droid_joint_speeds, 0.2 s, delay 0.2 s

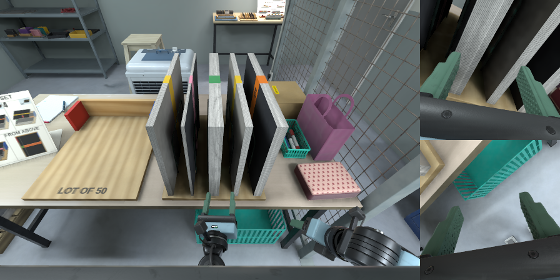R joints -5 60 -23 138 21 -66 -96, 304 -291 97, 49 9 -87, -40 -86 -31, 70. L joints 12 6 -60 95 -83 -52 -77, 399 -34 125, 99 -14 -2, -13 -96 26, 70. Torso joints 506. Base. Head 0 45. Camera 110 0 674, 71 0 -70, 0 -100 0

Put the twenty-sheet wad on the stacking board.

[0.40, -0.56, -0.50, -0.03, -0.82, -0.19, -0.33, 0.36, 0.08, -0.11, -0.02, -0.51, -0.27, -0.21, 0.02, 0.36, 0.000, 0.000, 0.000, 0.00, 0.00, 0.00]
